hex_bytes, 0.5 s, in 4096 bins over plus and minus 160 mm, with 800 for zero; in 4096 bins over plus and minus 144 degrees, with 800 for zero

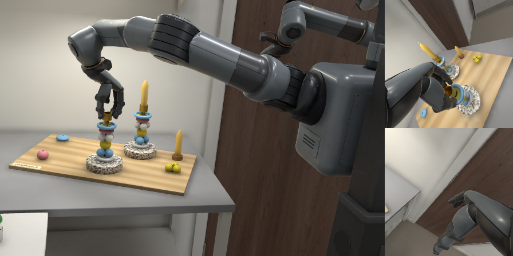R 272 290 1481, 0 100 0, -23 0 97, 96, tips 17 -13 122, 29 106 123, 6 107 125, -18 107 121. L -205 397 1274, -5 99 -11, -56 -12 -82, 35, tips 17 -22 123, 26 -73 125, 6 -73 125, -13 -42 60. Base. Camera 1382, 3 31 95, 99 -11 0

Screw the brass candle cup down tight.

8008008008008008000008008008008008008008008008008008008007FC7EC7F87C487A4E9A14800800800800800800800800800803812845800800801
